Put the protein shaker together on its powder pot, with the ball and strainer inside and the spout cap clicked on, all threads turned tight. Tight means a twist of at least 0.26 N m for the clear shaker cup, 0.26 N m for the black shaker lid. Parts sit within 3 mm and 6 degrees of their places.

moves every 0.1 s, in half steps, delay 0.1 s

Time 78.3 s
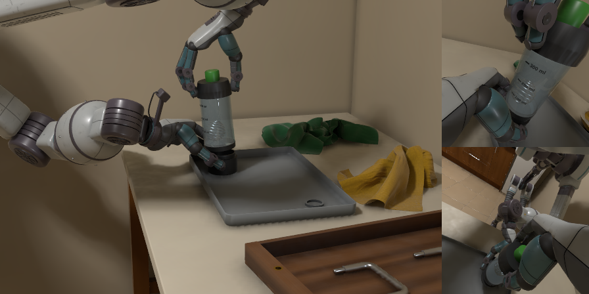C517 R500576611509600501401509489069t521513653i530602655m506602654e470510523 L503618614582557493492500400063t522484653i530401655m506400655e384623670

Lt502465493i500523496m501516497
hold
hold
hold
hold
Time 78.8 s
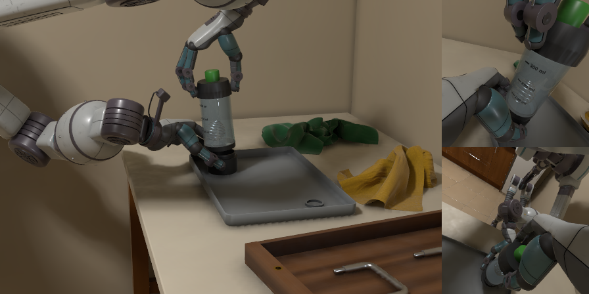C517 R500576611509600501401509489069t521513653i530602655m506602654e470510523 L503618614582557493492500400062t522484653i530402655m506401655e384623670

L499498498
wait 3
R498504501
R497512503499502498500
R497520503
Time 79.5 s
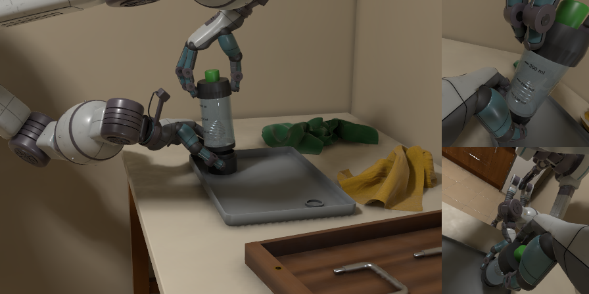C517 R500577611509600501401509490069t521513653i530602655m506602654e471510523 L503617614582557493492500400062t522484653i530402655m506401655e384623670

R499522503
R501518502
R502512499
R502508499 L499498498
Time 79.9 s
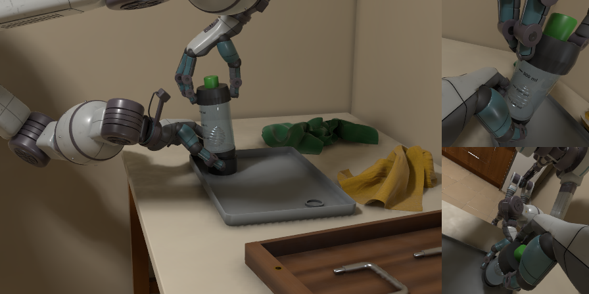C517 R500580611510599501401510490069t522513653i530602655m506602654e471511523 L503618614581558493492500400062t521484653i530402655m506401655e384623670

R506506500
R509504501
R509504503 Lt504464493i499522496m500515496
R509504503
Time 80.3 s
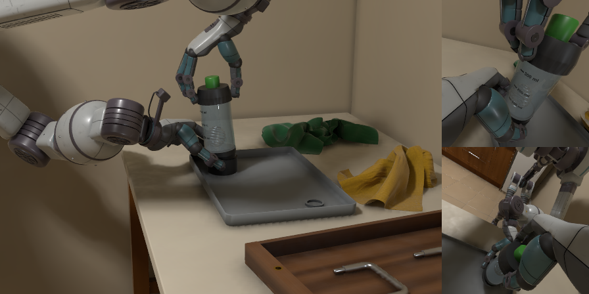C517 R501580611510600501401510490069t522513653i530602655m506602654e471511524 L503618614581558493492499400062t521484653i530402655m506401655e384623669

R509504501
R513504500499500503500
R515506501498500507500
R518506503499500509500
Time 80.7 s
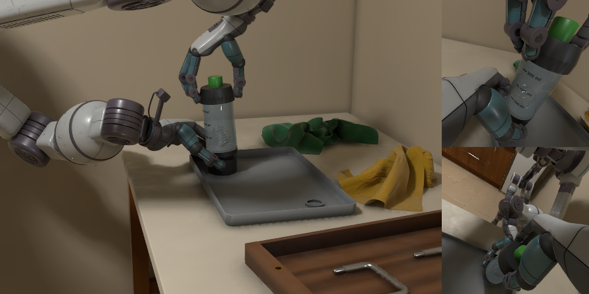C517 R503580612507600500401507490069t522513653i530602655m506602654e471513527 L503618614582557494492500400062t521484653i530402654m506401655e384623669

R516506503499500511500
R511506501
R503506501501500502500
R498506501
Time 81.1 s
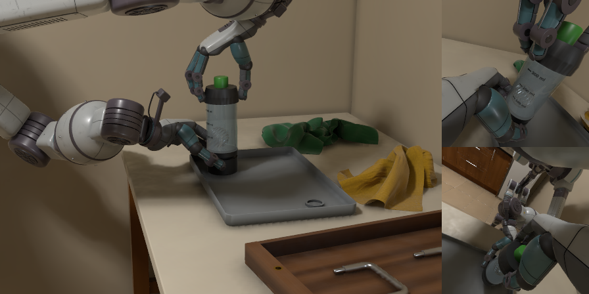C517 R505580612500600500400500490069t522513653i530602655m506602654e472514530 L503618614582557493492500400062t522484653i530402654m506401655e384623669

R498504501
hold
hold
R500504500500516500500
